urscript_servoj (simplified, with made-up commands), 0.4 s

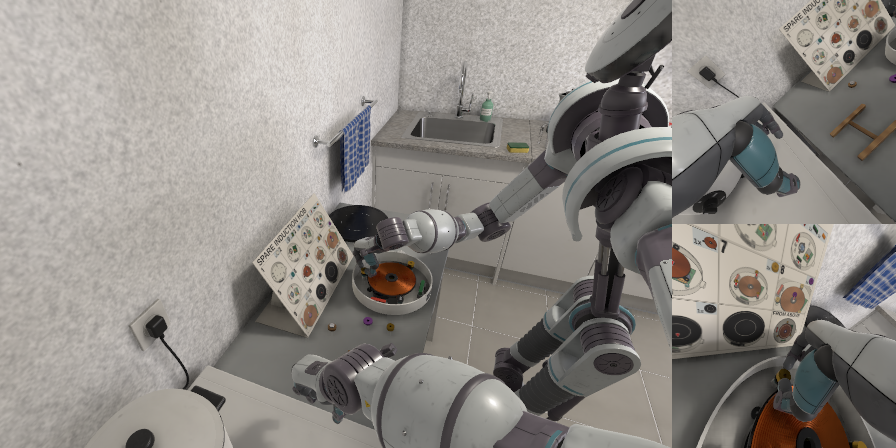R joints 33 18 -46 107 -9 -105 83, 601 -68 830, 2 2 -100, 74 -67 0, 8, tips 23 37 133, 27 76 134, 9 54 83. L joints 28 93 -44 115 71 -27 14, 521 500 955, 1 0 -100, -95 31 -1, 50, tips 21 -10 153, 21 -106 155, 8 -54 93. Torso joints 550. Base. Camera 301 879 1702, 33 -76 -56, -93 -37 -4
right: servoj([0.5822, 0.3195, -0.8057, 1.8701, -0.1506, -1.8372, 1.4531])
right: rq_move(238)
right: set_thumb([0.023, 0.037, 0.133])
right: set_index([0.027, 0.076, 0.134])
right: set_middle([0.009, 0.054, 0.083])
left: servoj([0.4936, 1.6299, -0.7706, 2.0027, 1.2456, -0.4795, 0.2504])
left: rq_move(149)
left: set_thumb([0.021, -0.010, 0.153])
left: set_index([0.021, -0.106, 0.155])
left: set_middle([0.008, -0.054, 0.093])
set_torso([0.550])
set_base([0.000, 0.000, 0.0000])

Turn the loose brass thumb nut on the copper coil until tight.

right: servoj([0.5962, 0.2510, -0.7983, 1.8062, -0.2245, -1.9620, 1.5645])
right: rq_move(255)
right: set_thumb([0.025, 0.041, 0.132])
right: set_index([0.027, 0.074, 0.134])
left: servoj([0.4938, 1.6284, -0.7700, 2.0008, 1.2482, -0.4799, 0.2474])
left: set_middle([0.008, -0.054, 0.092])
set_base([0.000, 0.000, -0.0004])
